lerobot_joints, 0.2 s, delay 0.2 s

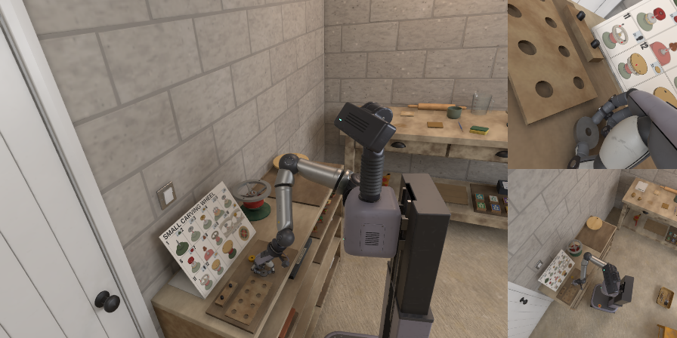R joints 109 17 44 121 -140 -56 119, 435 15 10, 1 0 -100, 99 13 1, 16, tips 14 18 91, 14 58 91, 5 37 58, -8 34 52. Torso joints 783. Base. Camera 179 890 976, 24 -85 -47, -97 -21 -11
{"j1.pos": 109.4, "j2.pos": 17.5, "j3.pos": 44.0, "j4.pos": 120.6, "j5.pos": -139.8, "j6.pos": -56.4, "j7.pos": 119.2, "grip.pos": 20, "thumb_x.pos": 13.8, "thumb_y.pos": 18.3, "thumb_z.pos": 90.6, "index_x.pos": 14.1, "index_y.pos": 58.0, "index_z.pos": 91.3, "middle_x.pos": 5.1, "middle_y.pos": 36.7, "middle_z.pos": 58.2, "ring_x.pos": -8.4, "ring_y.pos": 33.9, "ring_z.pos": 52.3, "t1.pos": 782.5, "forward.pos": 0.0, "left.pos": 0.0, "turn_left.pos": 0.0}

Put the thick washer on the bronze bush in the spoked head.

{"j1.pos": 110.6, "j2.pos": 17.8, "j3.pos": 44.3, "j4.pos": 121.4, "j5.pos": -138.7, "j6.pos": -56.5, "j7.pos": 118.7, "grip.pos": 2, "thumb_x.pos": 14.4, "thumb_y.pos": 23.5, "thumb_z.pos": 89.5, "index_x.pos": 15.1, "index_y.pos": 51.0, "index_z.pos": 89.2, "middle_x.pos": 5.1, "middle_y.pos": 36.7, "middle_z.pos": 55.2, "ring_x.pos": -8.4, "ring_y.pos": 33.9, "ring_z.pos": 48.9, "t1.pos": 782.4, "forward.pos": -0.2, "left.pos": -0.2, "turn_left.pos": 0.0}
